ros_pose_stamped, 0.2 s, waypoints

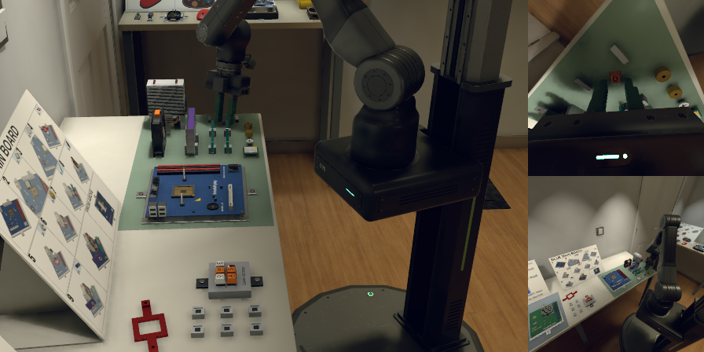R 293 -404 20, 17 12 -98, -57 82 0, 26. Base. Camera 829 1122 705, -35 -81 -47, -92 39 0
pose: {position: {x: 0.2929, y: -0.4038, z: 0.0199}, orientation: {x: -0.295, y: 0.950, z: 0.033, w: 0.099}}
gripper: {position: 0.0260}
base: {forward: 0.0000, left: 0.0000, turn_left: 0.000}

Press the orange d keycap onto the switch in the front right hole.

gripper: {position: 0.0230}
base: {forward: 0.0000, left: -0.0001, turn_left: 0.000}
